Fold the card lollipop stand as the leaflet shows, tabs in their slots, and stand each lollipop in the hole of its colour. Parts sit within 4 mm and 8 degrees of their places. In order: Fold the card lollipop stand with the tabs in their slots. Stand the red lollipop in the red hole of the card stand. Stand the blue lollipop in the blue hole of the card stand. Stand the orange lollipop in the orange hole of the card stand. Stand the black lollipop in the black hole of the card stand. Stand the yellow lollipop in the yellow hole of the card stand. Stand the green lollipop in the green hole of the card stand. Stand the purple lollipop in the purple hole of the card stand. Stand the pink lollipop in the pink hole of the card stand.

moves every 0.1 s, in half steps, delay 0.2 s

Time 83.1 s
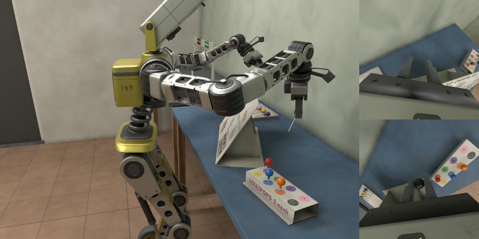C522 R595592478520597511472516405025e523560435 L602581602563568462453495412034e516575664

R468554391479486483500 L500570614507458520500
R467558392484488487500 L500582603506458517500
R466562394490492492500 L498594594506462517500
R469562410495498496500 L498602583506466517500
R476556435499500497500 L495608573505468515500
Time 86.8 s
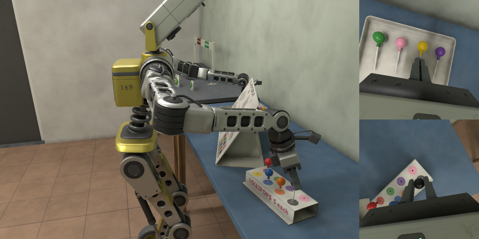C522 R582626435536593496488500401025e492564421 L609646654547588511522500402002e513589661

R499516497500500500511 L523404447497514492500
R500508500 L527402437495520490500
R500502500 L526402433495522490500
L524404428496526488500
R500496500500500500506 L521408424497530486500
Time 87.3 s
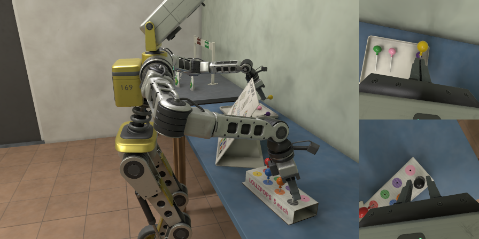C522 R582633435536593496488500401036e493565422 L614623643552585504513498401002e517583661

R500478506 L518412417496532483500e521474491
R502454518 L515414413494536483500e519478490
R509432542505504504500 L509420405493540480500
R519418567512508509500 L503426400492542477500
R526420586516512515500e564494517 L498438396492544477500
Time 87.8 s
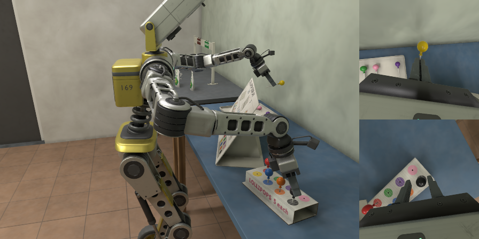C522 R582626438536593496487501401042e494564422 L620596619562576482480494402002e524576658

R529426595521516519500 L490448393492546477500
R532430599524518522500 L484458388492544477500
R531432600525518523500 L477468384494544478500
R533434603527520525500 L472478379494542478500
R533436603530522527500 L470484381493538480500
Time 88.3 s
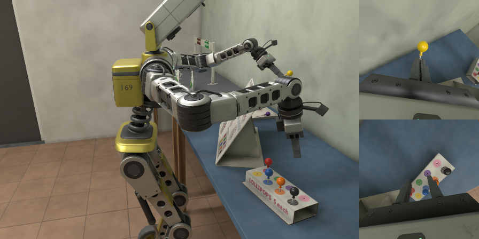C522 R589606462521597509473515405042e515563430 L617582590563561452441496419002e528577652

R534436606530522527500 L467490382494534483500
R532438605528522526500 L464494383495530485500
R533440608527520524500 L464498385496524488500
R533442608526518521500 L464502389497520490500
R534442610522518520500 L471504411498512495500
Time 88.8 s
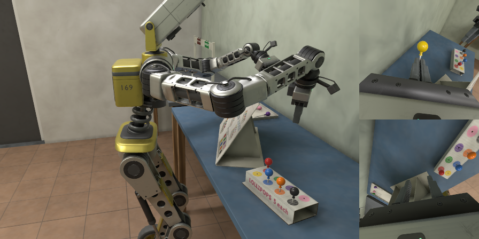C522 R597590487503595530451528417042e532559444 L610578561554549431420504440002e533581644

R532446609519514516500 L479504438
R531452613513510510500 L489502468
R528460610507506505500
R517480595
R506498573501500498491
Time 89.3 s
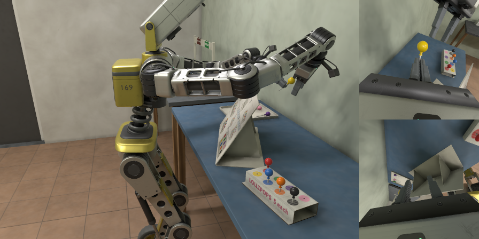C522 R605575517492587548436533431042e546553467 L603579540549545426415507448002e538583634

R499510547
R493514529
R495510513500500500500
R499504502500500500489
hold
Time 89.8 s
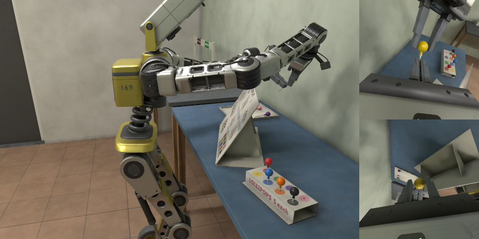C522 R607574535493587549435533432033e550551478 L603579540549545426415507448002e538583634

hold
hold
R500500500500500500496
L499500502500500500532
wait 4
L498500499
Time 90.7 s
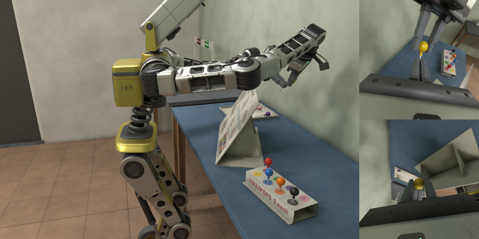C522 R606574535492587549435533432025e550551478 L603579540549545426415507448003e538583634

R501500498 L497500501
R502496494 L494494510
R503490488498500499500 L489488523
R495490468494494493500 L484486545500492504500
R482494441488486487500 L487490570503484510500
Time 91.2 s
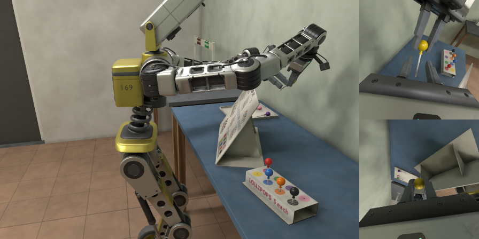C522 R607574534492587549435533432025e550551478 L602578542549545426415507448034e537583637

R462508416480478479500e472500414 L494496598504476512500
R447522406474472473500 L501500618506472513500
R439532405470470471500 L507504630505470515500
R439538409470470471500 L509508630504470517500
R442542417470468471500 L511514631506468517500
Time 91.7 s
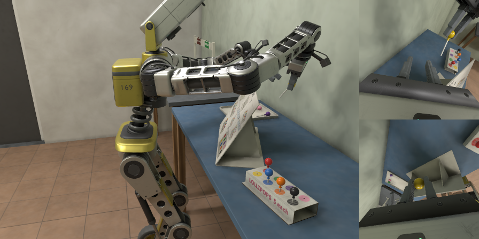C522 R600575518500593536451532419025e544551461 L600577562557551436424502435034e530581649

R443546420469468470500 L509518630506464517500
R443552422469468470500 L507526630505462519500
R440560423472470472500 L504532631507462520500
R440568429475474475500 L501540627508464518500
R439578435478478479500 L498548624506464517500
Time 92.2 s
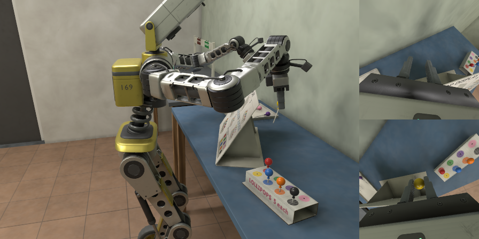C522 R584587495521597512484515402025e526556438 L602581598564564458449495414034e517577663

R443588443486484486500 L495558621506464517500
R447592454492492493500 L494562618506464517500
R459582467 L490570612506468517500
R474566479 L490576608506470517500
R487546490 L489580605505472515500
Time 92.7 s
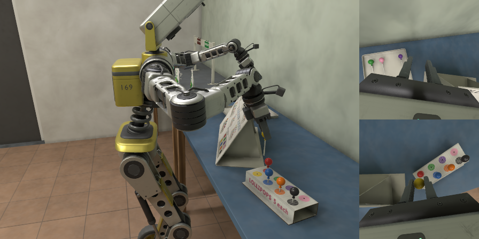C522 R569609478537593501503500400025e501562424 L601594631563576483481494402034e506575671

R495530496 L488580601504474512500
R498514499 L485584597504476512500
L486588596505478510500
L488590592505480510500
L489588584503482510500
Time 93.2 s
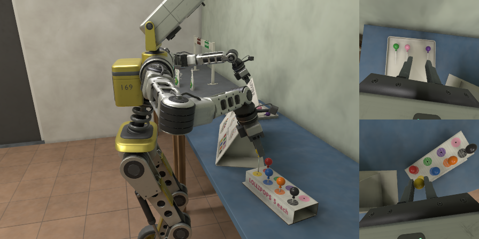C522 R565620475537593501503500400025e496563422 L598616659554584501507497400034e498576673

L495572562502488505500
L501548537
L502522516
L500506504
hold
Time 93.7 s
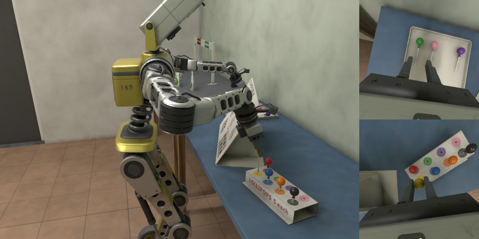C522 R565620475537593501503500400025e496563422 L596637678548587509520500402034e498581672

hold
R499504502 L516528504500498500492
R497510501 L529554507500496500500e537522478
R499510502 L532560506
R500508500 L526544506
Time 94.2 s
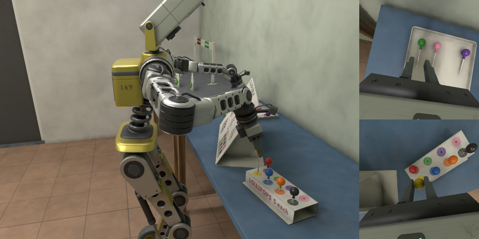C522 R565620476537593501503500400025e496564422 L598641679547587510521500402026e499582671

R498508499 L516528504
R500510500 L507514503
R500508500 L504506501
hold
hold
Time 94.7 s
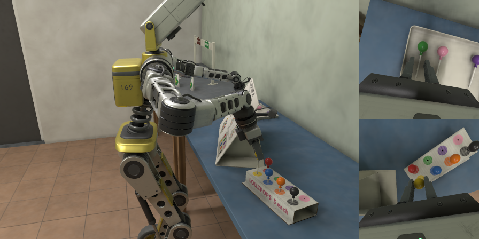C522 R565623476537593501503500400025e496564422 L603650680547587510522500402026e506587666

L500500500500500500474
hold
hold
hold
hold
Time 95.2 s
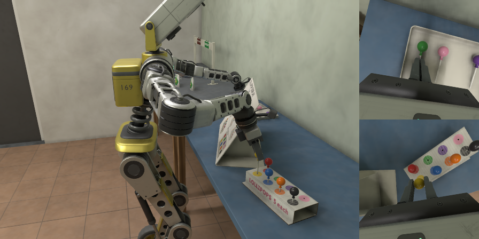C522 R565623476537593501503500400025e496564422 L603650680547587510522500402002e507587666

hold
R500518500 L501484498
R501534498501500503500 L500466494
R501542498 L501446481
R500538500 L502430468500502500500
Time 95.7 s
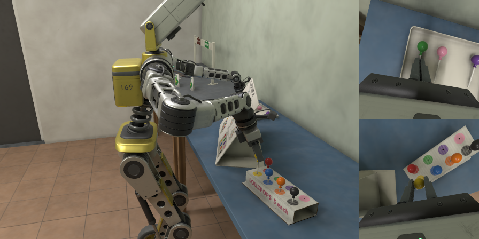C522 R565626476537593501503500400025e496565422 L603648680547587510522500402002e506587666

R500528500 L503414449498510495500
R500516500500500500511 L505404433497518490500
R500508500 L505404422496524488500
L507406417494528487500
L506410414495532485500
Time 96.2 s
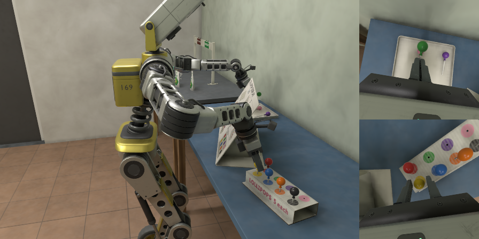C522 R565633476536593501503500400036e498567423 L604624665554584503510497401002e503579671

R500494500498500499506 L506412408494534483500
R499476502 L506418403494536483500
R502454505500500500500 L505422399494538483500
R513424511503502503500 L503428394493538480500
R522400520505504504500e529480507 L502432391493540480500
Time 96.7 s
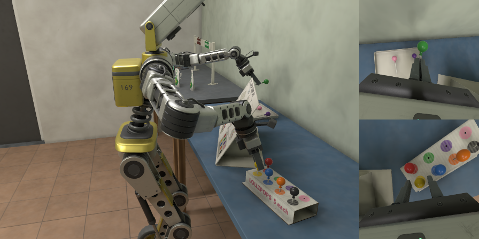C522 R565630476536593501503500400042e498566423 L605603643563576483481494402002e503576672

R532392528508508507500 L502440387493540480500
R538396534513514511500 L501446382493540480500
R544402541516518515500 L500454380493538480500
R549404545517518517500 L496464378495538481500e539508472
R554410554520522521500 L494470377494534483500
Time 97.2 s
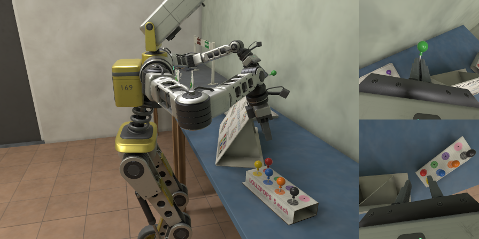C522 R573604483530595506495508400042e507562426 L606586612564562455446495416002e509577668

R556418559522526521500 L494476377493530484500
R560426567524528522500 L495484376495528485500
R564432572527530524500 L495488376496526488500
R568442578527530525500 L494490377496522488500
R571448582527530525500 L494496377495520490500
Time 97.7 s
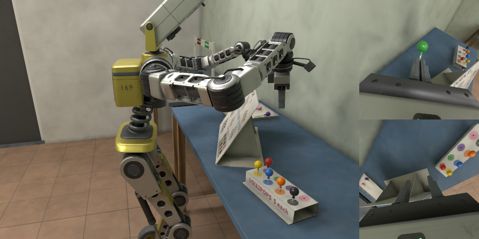C522 R587581499513597520469523408042e529555440 L605579579557550435424502435002e521581658

R573456587525530523500 L494498377497516492500
R571464586524528520500 L494502384498512495500
R559478579519522516500 L494502405
R543492571515518512500 L497504432499502497500
R516514558 L497502464
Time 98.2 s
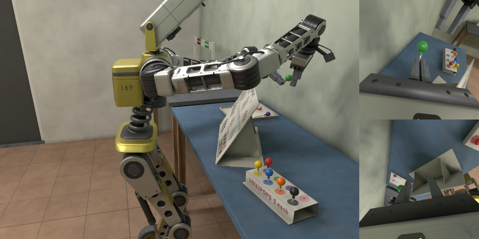C522 R606569521498591541441532426042e546548467 L604579547549545425415506448002e534583641

R493532545502504501491
R486534531
R490524520
R496512511
R499504504500500500488
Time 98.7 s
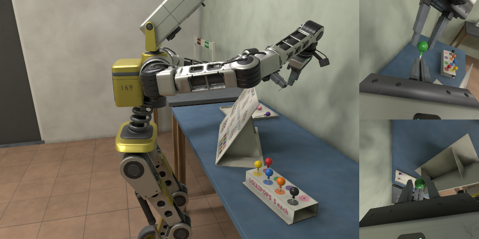C522 R607573534497589545435533431033e549549477 L603579540550544425415507448002e537584635

hold
hold
hold
L500500500500500500532
hold
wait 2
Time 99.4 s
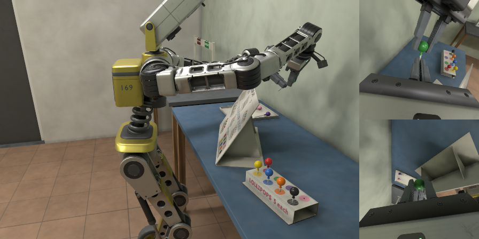C522 R607575535497589545435533432025e549550477 L603579540550544425415507448004e537584635

R501498496 L496496505
R503494493 L490490515
R502492477497496497500 L493490534501496503500
R498496456491490490500 L505496553502488507500
R488514431485484483500 L525506574503482510500
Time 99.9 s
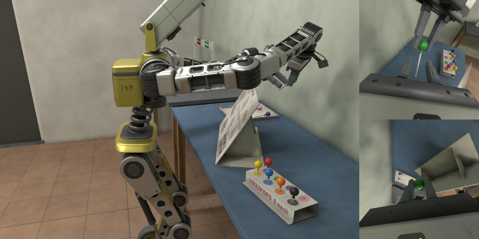C522 R607574534497589545435533432025e549550477 L602578541550544425415507448034e537583636

R475534411477476476500 L547516589504478512500
R467550403472472474500 L562524600504476512500
R466552407472470472500e452516408 L566526601504476512500
R465552413472470472500 L566532601506474513500
R466550416472470472500 L561534601505472515500
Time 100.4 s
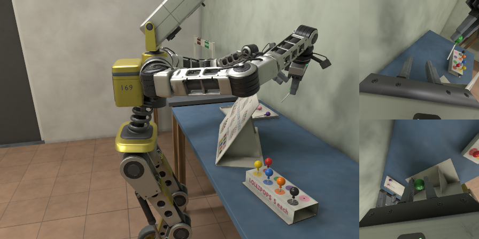C522 R602581513509596528457529415025e541554455 L612581565558551437426500433034e532581646

R468552418470470471500 L554538603505470515500
R466556418470470471500 L546542606505468515500
R463558414472472472500 L537548609506464517500
R462562412475474475500 L527554612507460520500
R461566414481480482500 L513558610506458522500
